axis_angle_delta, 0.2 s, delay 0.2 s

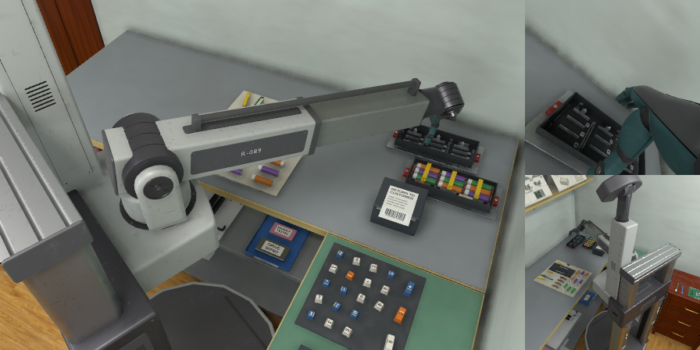R 886 -107 78, 4 3 -100, 90 42 5, 93, tips 15 -22 116, 21 115 112, 4 117 116, -13 117 112, -29 112 91. Base. Camera -151 -659 1030, 40 55 -73, 80 -61 -2

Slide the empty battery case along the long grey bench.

position: -0.2 -0.5 -3.3; rotation: -0.32 0.94 0.14 2.7; thumb: 0.0 0.0 0.0; index: 0.0 0.0 0.0; middle: 0.0 0.0 0.0; ring: 0.0 0.0 0.0; little: 0.0 0.0 0.0
base: 0.0 0.0 0.0
